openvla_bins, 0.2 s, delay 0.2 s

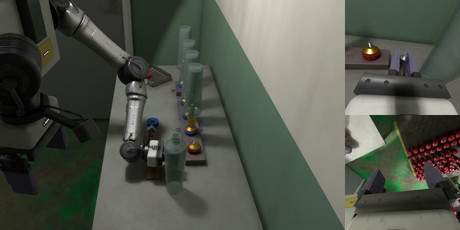R -214 78 527, -2 81 58, -15 58 -80, 94. L 15 148 1203, 100 5 -5, -7 58 -81, 15. Base. Camera 915, 2 -81 -59

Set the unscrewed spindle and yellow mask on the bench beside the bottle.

128 128 128 128 128 128 255 128 128 129 128 128 128 76 128 128 128
